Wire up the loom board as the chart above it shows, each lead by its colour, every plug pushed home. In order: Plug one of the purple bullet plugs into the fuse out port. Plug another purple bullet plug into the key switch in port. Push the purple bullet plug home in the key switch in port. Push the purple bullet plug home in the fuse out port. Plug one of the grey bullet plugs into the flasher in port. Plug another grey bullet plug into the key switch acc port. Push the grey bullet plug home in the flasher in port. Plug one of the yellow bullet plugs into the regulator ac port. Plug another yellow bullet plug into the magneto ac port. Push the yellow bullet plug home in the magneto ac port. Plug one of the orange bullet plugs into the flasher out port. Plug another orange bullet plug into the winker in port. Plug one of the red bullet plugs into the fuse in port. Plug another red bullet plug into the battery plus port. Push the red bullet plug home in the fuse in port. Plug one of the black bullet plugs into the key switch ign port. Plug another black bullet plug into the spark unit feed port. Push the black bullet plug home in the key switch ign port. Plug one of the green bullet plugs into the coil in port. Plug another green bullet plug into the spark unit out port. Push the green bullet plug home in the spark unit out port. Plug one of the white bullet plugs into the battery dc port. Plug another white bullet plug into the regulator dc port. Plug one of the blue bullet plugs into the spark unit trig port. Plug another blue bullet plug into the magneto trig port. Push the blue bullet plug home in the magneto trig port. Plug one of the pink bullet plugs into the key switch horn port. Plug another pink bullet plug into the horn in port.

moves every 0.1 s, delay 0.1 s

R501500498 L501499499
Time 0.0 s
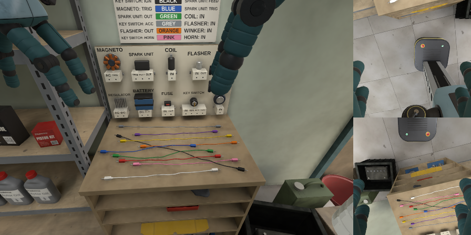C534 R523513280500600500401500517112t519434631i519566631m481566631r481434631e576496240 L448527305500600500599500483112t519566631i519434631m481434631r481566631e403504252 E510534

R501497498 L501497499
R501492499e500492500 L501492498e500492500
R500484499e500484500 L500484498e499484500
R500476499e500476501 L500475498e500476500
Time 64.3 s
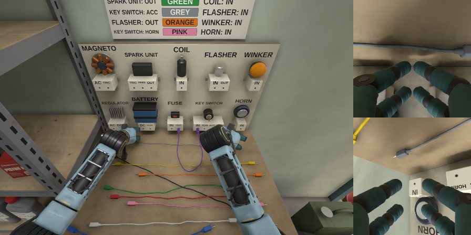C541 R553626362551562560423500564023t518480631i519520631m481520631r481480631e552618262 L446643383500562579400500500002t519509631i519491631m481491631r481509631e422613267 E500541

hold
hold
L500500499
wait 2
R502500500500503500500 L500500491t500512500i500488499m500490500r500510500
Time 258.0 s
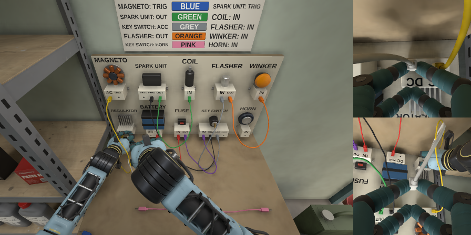C541 R476600327473562574406500466005t519491629i519512630m481503630r481494630e543617264 L442644379507539592400497509005t519510629i519489630m481495630r481504631e420619255 E500541

L500498502502499500500t500468477
L500497504507496499500m500543455
L500496505511493498500
Ri501454455 L500496507511493497500
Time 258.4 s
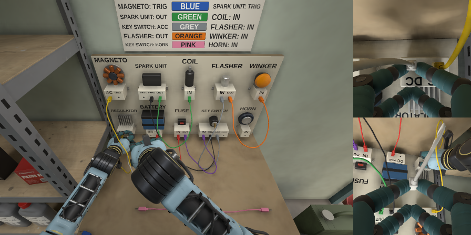C541 R476600327473562574406500466005t519491629i519512630m481503630r481494630e543617264 L442643380505535593400498507004t519510629i519489630m481495630r481504631e421620254 E500541

L500498507509494498500
L499498509
Ri501454455 L499500509
Ri501454455 L500499510
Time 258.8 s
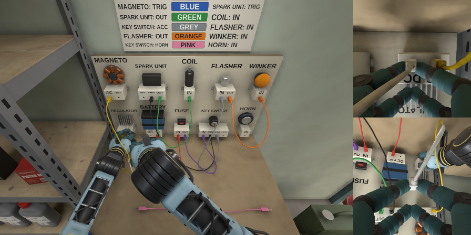C541 R476600327473562574406500466005t519491629i519512630m481503630r481494630e543617264 L441643382500527596400500500004t519509628i519489630m481495630r481504631e431622254 E500541

Ri501454455 L500499511
Ri501454455
Ri501454455 L499499511
Ri501454455
Ri501454455
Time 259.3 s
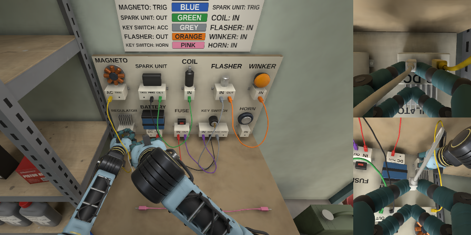C541 R476600327473562574406500466005t519491629i519512630m481503630r481494630e543617265 L441643383500528596400500500004t519509628i519489630m481495630r481504631e431622256 E500541

Ri501454455
Ri501454455
Ri501454455 L500499513
Ri501454455 L500499515
Ri501454455
Ri501454455
Ri501454455
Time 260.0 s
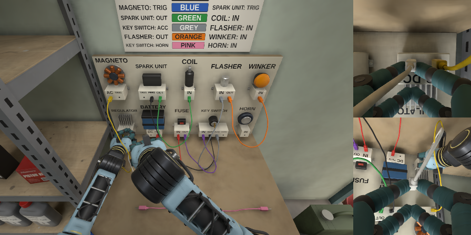C541 R476600328473562574406500466005t519491629i519512630m481503630r481494630e543617266 L441643384499528596400500499004t519509628i519488630m481495630r481504631e432622257 E500541

Ri501454455
Ri501454455
Rt499531479i502454455 Lt500477486i500539470m500537469r500462466
Ri502454455 L500500511t500491496i500516493m500515492r500484491
Ri502454455 L501500507502501500500t500501500i500499500m500499500r500501500
Rt501531478i502454455 L501500504501501499500t500503500i500497500m500497500r500503500
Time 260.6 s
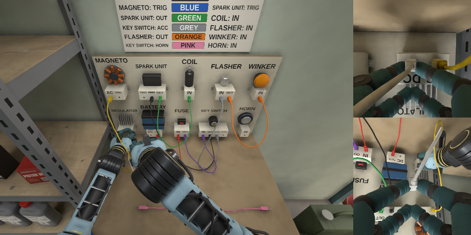C541 R476600328473562574406500466005t518491629i519512630m481503630r481494630e543617266 L441643384499528596400500499005t519509627i519488630m481495630r481504631e432622257 E500541

Ri501454455 L501500502500501499500t500505501i500495500m500495500r500505500
Ri501454455 L501500500t499510503i500493500m500490500r500513500
Ri501454455 L500499497500501500500t499514504i500495501m500490501r500512500
Ri501454455 L499492487495500500500t499515505
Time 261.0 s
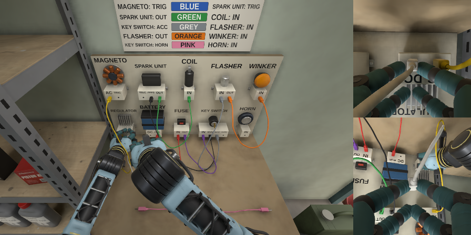C541 R476600327473562574406500466004t518491629i519512629m481503630r481494630e543617264 L441643382499529596400500499013t519512627i519483630m481489630r481510631e432622254 E500541

Ri501454455 L498483474489500500500t499515504
Ri501454455 L497475455481500500500t499512502m500498500e468499479
Ri501454455 L498472438476501500500t500507501m500498500e467498476
Ri501454455 L498477426477502500500t500495500e471498466
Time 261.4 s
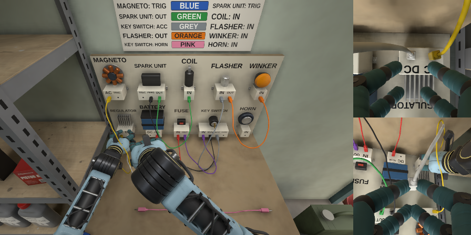C541 R476600327473562574406500466004t518491629i519512629m481503630r481494630e543617263 L441638374498540592400500498032t518528632i519480631m481482631r481519631e425622248 E500541

Ri501454455 L497485423483502500500t501490499
Ri501454455 L496493435489501500500
Ri501454455 L496497451493500500500
Ri501454455 L497499471
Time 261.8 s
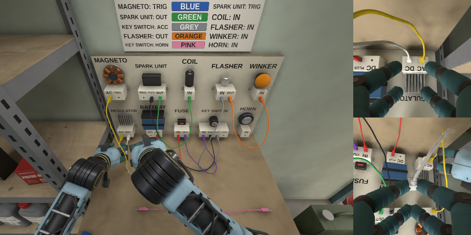C541 R476600327473562574406500466004t518491629i519512629m481503630r481494630e543617264 L440633349500559581400500499025t519522632i519480631m481480631r481519631e416622235 E500541

Ri501454455 Lt500499500
Ri501454455
Ri501454455
Ri501454455
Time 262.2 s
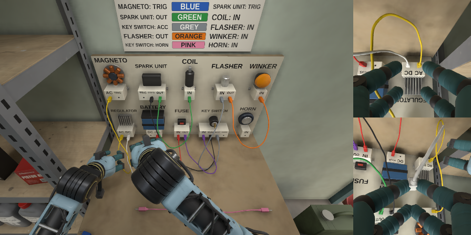C541 R476600327473562574406500466004t518491629i519512629m481503630r481494630e543617264 L439633342500562579400501499024t519520631i519480631m481480631r481519631e415621230 E500541

Ri501454455
Ri501454455
Rt500531479i501454455 L502499499
R503500500i501454455 L503499501500501500500 B500500502
R505500501500501500500i501454455 L506499502 B499500505
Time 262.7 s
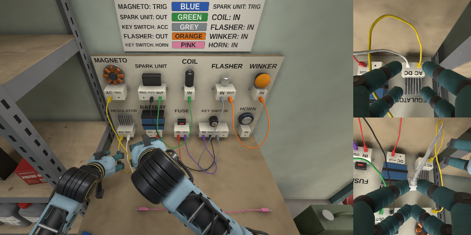C541 R476600327473562574406500466004t518491630i519512629m481503630r481494630e543617264 L439633342500562579400500499023t519520631i519480631m481480631r481519631e415621230 E500541

R508500502500502500500i501454455 L508499504500502500500 B498500507
R510499502 L511499505500502500500 B498500509
R512499503500503500500 L513499507500503500500 B498500512
R514499505500503500500 L516500508500503500500 B497501514
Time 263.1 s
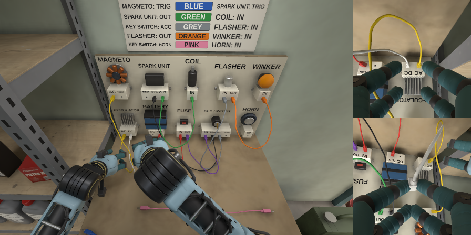C541 R478600328474562574406500467004t518491630i519512629m481503630r481494630e544617264 L441633343501562579400500501023t519520631i519480631m481480631r481519631e415621232 E500541

R516500506500504500500 L518499510500504500500 B496501515
R517500505501504500500 L520499510500504500500 B496500517
R519499505501505500500 L521498511501505500500 B496500519
R522499506500505500500 L524499512501505500500 B496500521
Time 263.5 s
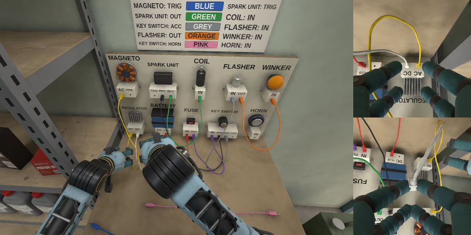C541 R483600330477562575404500471004t518491630i519512629m481503630r481494630e547617263 L447633347504562578400501505023t519520631i519480631m481480631r481519631e417622236 E500541

R522499506500506500500 L525499513500505500500 B495500521
R523500506500506500500 L527499513500506500500e514502519 B495500522
R524499506500506500500 L528499513500506500500 B495501523
R525499506500506500500 L529499513500506500500 B495501524
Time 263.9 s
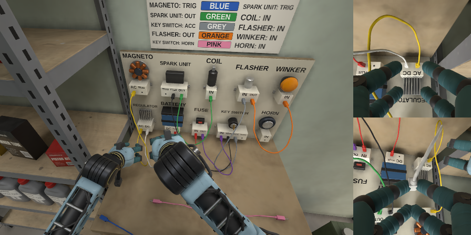C541 R490600332482562577403500477004t518491630i519512629m481503630r481494630e550618263 L455633352509562578401500511023t519520631i519480631m481480631r481519631e420622242 E500541

R524499506500506500500 L529499513500506500500 B495501524
R525500505500506500500 L529499512500506500500 B495500524
R525500505500506500500 L529499511500506500500 B495500523
R525500504500506500500 L529499510500506500500 B495500523
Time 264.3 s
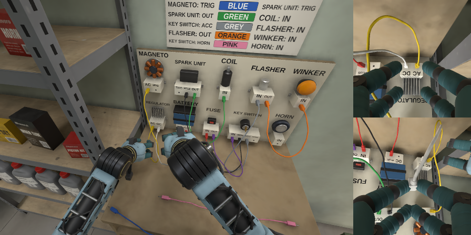C541 R499600335488562577401500484004t518491630i519512629m481503630r481494630e553618263 L466633357515562577402500518023t519520631i519480631m481480631r481519631e425622249 E500541

R524499503500506500500 L528499509501506500500 B495501522
R522499503500505500500 L527499508501505499500 B495501521
R521499503500505500500 L525499507500505499500 B496500520
R520500502501505499500 L524499507500505500500 B496500519
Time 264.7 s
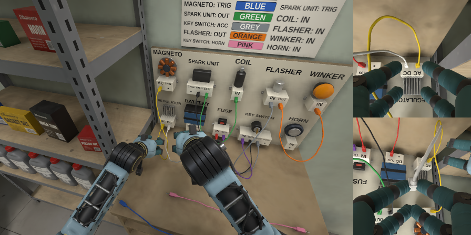C541 R507600337493562578400500491004t518491630i519512629m481503630r481494630e556619262 L475633361520562576403500525023t519520631i519480631m481480631r481519631e429621254 E500541

R519500502501504500500 L523499506500505500500 B496500517
R517500501500504500500 L520499505500504500500 B497500515
R514499500500503500500 L517499504500503500500 B497500513
R512499500500503500500 L514499504500503500500 B498501511
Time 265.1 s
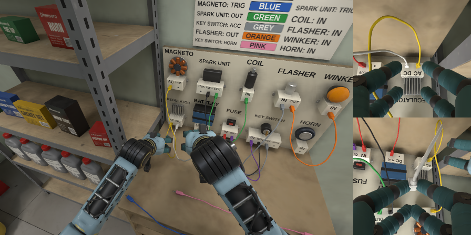C541 R514600338497562579400500496004t518491630i519512629m481503630r481494630e559619261 L483633363524562575405500530023t519520631i519480631m481480631r481519631e432620259 E500541

R509499500 L511499502 B498501508
R507499499500502500500 L509499501 B499500506
L506499500500501500500 B499500504
R503500499
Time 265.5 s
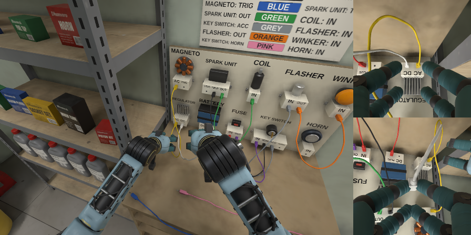C541 R518600338499562579400500499004t518491630i519512629m481503630r481494630e561619261 L488633365526562574406500533023t519520631i519480631m481480631r481519631e435619261 E500541

L501500499
R500500499
hold
hold
R497515500499501500500
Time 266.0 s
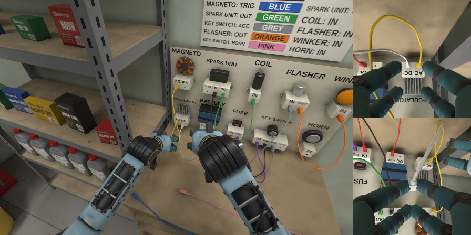C541 R518600338500562579400500500004t518491630i519512629m481503630r481494630e561620261 L489633365527562574406500534023t519520631i519480631m481480631r481519631e435619261 E500541

R494533502499502500500 L499498497
R489555503498503500500 L496495486
R487569505497504501500 L491489471
R486578507496505501500 L485481453
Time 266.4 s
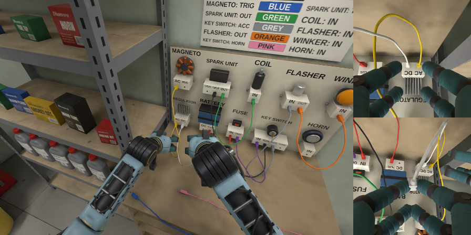C541 R516610339501563578400500502004t518491630i519512629m481503630r481494630e562621256 L488632363526562574406500533023t519520631i519480631m481480631r481519631e434619260 E500541

R488578512495506501500 L481471443
R497565530493509501500 L485455447e485505478
R509547551490513502500 L491441461e497500499
R520526569488516503500 L501434486500500500500e512493526
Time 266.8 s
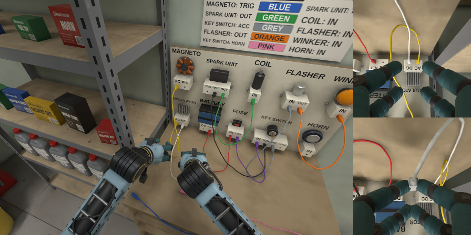C541 R513636345507567574400500510004t518491630i519512629m481503630r481494630e561623253 L483623347527561574406500533023t519520631i519480631m481480631r481519631e427622251 E500541

R526512574488517503500 L508436508e522486545
R523502564489514503500 L513454523
R518498547492510502500 L514475527
R510496525496506502500 L509491518
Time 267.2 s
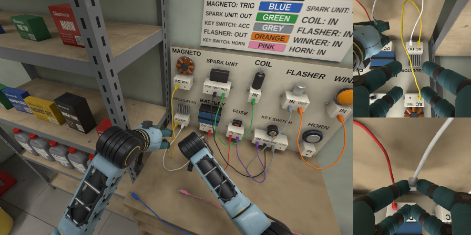C541 R520644368518577561404500529004t518491630i519512629m481503630r481494630e551614270 L484602346526562574406500533023t519520631i519480631m481480631r481519631e433619261 E500541

L504496507
L501498500
R500498500500500500500
hold
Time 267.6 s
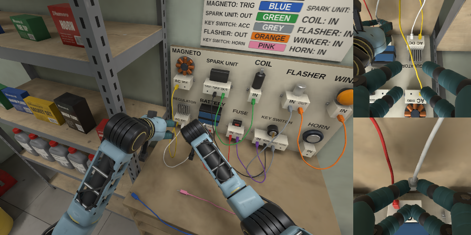C541 R523644374520580557406500534004t518491630i519512629m481503630r481494630e548609276 L486600351527562574406500533023t519520631i519480631m481480631r481519631e435616266 E500541

hold
hold
hold
R500498498
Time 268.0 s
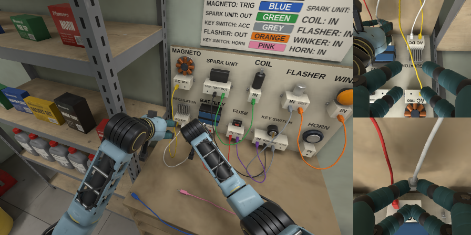C541 R523644375520580557406500534004t518491630i519512629m481503630r481494630e548608277 L486600351527562574406500533023t519520631i519480631m481480631r481519631e435616266 E500541

R500498499 L499500498
hold
hold
hold
